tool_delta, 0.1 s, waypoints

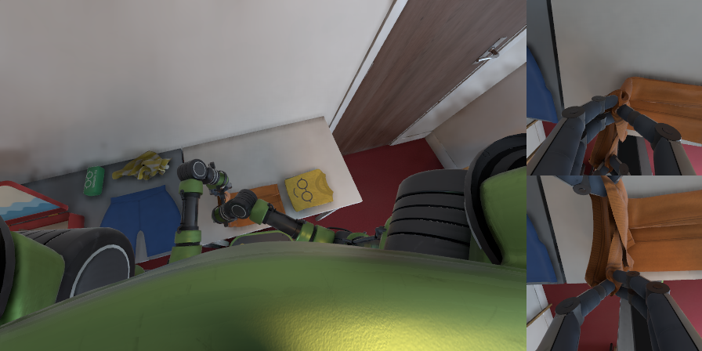R -158 851 139, -12 99 2, 96 11 25, 0, tips 0 -6 145, 12 7 147, -12 7 145. L -191 850 259, -9 99 -8, 96 11 25, 0, tips 0 11 143, 12 -3 146, -12 0 145. Base. Camera 990, 0 93 37, 100 0 0

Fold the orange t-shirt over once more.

R500518493497500500501t500533477i500471484m500476486 L500519491499500500500t500470482i500525484m500523485 B500500500
